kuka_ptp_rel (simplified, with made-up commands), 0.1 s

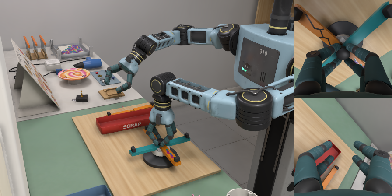R joints 58 71 -59 113 60 -48 81, 590 -269 201, 73 24 -64, 62 -63 47, 44, tips 19 -30 131, 19 30 131, -19 30 131, -19 -30 131. L joints 79 14 -87 80 -100 89 -155, 488 8 89, -1 0 -100, -76 65 1, 10, tips 18 13 130, 19 -13 131, -19 -11 130, -19 11 130. Torso joints 686. Base. Camera 868 852 697, -32 -84 -43, -94 35 2

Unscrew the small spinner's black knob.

R: GRIP(44.0)
L: PTP_REL {A1 -0.38, A2 0.00, A3 0.46, A4 -0.04, A5 -0.37, A6 0.21, A7 10.40}
L: GRIP(0.0)
L: SET_thumb({thumb_x 0.1, thumb_y -1.5, thumb_z -1.1})
L: SET_index({index_x 0.0, index_y 1.8, index_z -2.1})
L: SET_middle({middle_x 0.0, middle_y 1.3, middle_z -1.4})
L: SET_ring({ring_x 0.0, ring_y -1.2, ring_z -1.4})
